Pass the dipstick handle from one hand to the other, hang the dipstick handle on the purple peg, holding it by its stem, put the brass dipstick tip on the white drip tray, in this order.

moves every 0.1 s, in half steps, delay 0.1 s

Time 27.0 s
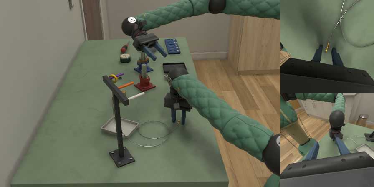C530 R516631554558544432426492433056e598597651 L532691516502600505409500542030e592638403

L502498502500500500470
hold
hold
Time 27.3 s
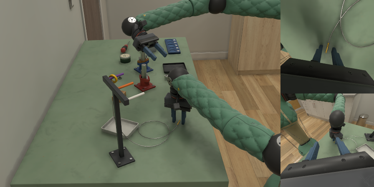C530 R516631554558544432426493433056e597597650 L532691516502600505409500542029e592638403

hold
hold
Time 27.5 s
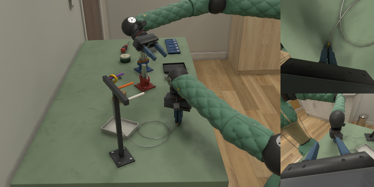C530 R516631554558544432426493433056e597597650 L532691516503600505409500542004e592638403

hold
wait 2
L502490502500498500500
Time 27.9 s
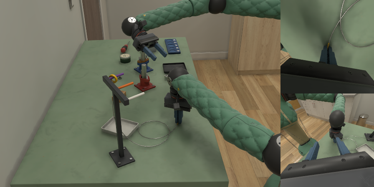C530 R516631554558544432426493433056e597597651 L532691516502600505409500542004e592638403

L500478504500496500500
L498458508500492500500
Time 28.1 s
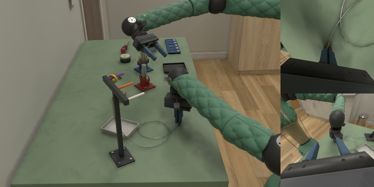C530 R516631554558544432426493433056e597597651 L532690516503600505409500541004e592638403

L496442512500486502500e484482514
L494426514502476506500
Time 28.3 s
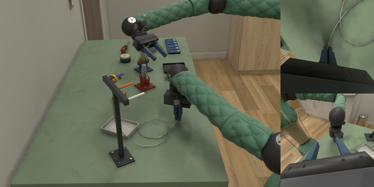C530 R516631554558544432426493433056e598597651 L531686517502600505408500538004e592637403

L492418514504470510500
L488410510504468514500
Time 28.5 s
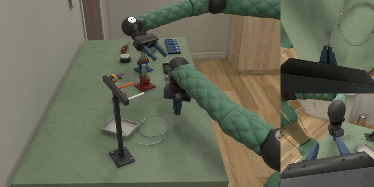C530 R516631554558544432426493433056e598597651 L530678518499600507404497529004e591634404

L486412502504468516500
L480410498502466520500
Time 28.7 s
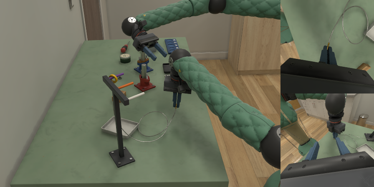C530 R516631554558544432426493433056e598597651 L529670519493599507402492518004e590631404

L472414494500466520500
L458424496498468520500e480472520
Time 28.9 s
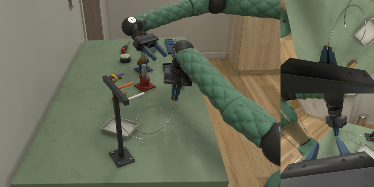C530 R516631554558544432426493433056e598597651 L526661518485599507401485506004e590628403

L442432496496470518500
L428444498494472512500
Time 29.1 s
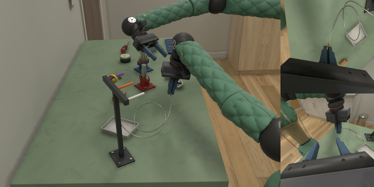C530 R516631554558544432426493433056e598597651 L522654518478598504402478495004e589625404

L418456500492474508500
L412470502490476506500
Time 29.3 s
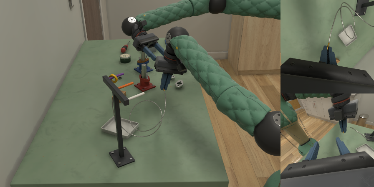C530 R516631554558544432426493433056e597597651 L513648517475597500404475486004e586622407

L410478504490478504500
L408486504490480502500e456484572
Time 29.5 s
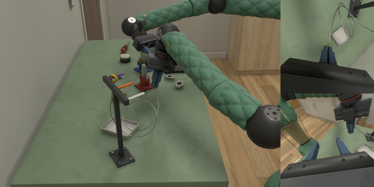C530 R516631554558544432426493433056e597597650 L504646517474596495406473479004e582621413

L408494502490482500500
L410504500492482498500
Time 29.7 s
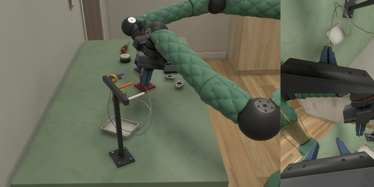C530 R516631554558544432426493433056e597597651 L494645518475596490408473473004e578619419

L412516500492482498500
L422532496494482496500
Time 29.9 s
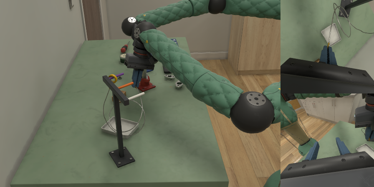C530 R516631554558544432426493433056e598597651 L485646518477596486409473468004e575617426

L430548494494484494500
L444564490496484494500
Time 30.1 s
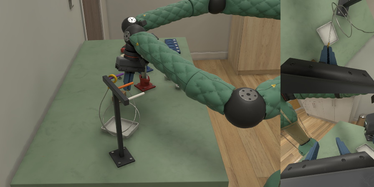C530 R516631554558544432426493433056e598597651 L477650517480596482411475462004e572618432

L458574490498486494500
L474574490500488494500e490530542
